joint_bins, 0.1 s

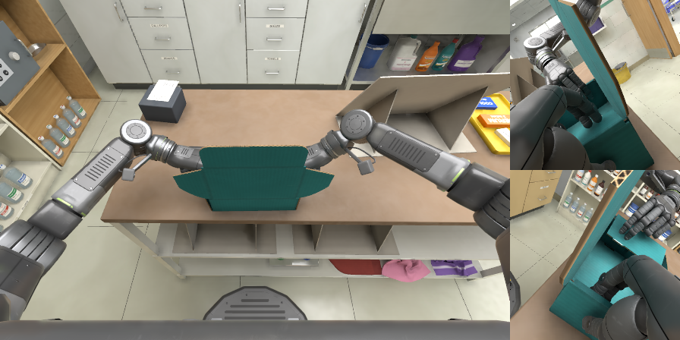R joints 53 41 -69 88 108 -66 -64, 398 -109 889, -15 13 -98, -12 98 15, 5, tips 13 35 125, 23 56 125, 7 55 123, -10 44 55, -22 42 51. L joints 34 35 -40 81 112 -80 -77, 394 107 905, -20 -46 -87, 11 87 -49, 49, tips 16 -17 124, 23 -80 125, 7 -81 125, -10 -41 62, -21 -40 56. Torso joints 372. Base. Head 0 55. Camera 65 0 1453, 57 0 -82, 0 -100 0

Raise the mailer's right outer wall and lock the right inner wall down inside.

128 128 128 128 128 128 128 0 128 130 127 128 127 127 128 126 127 128 128 128 128 128 128 127 128 129 128 129 128 127 83 128 127 128 128 129 128 128 129 128 128 128 128 128 128 128 128 128 128 128 128 128
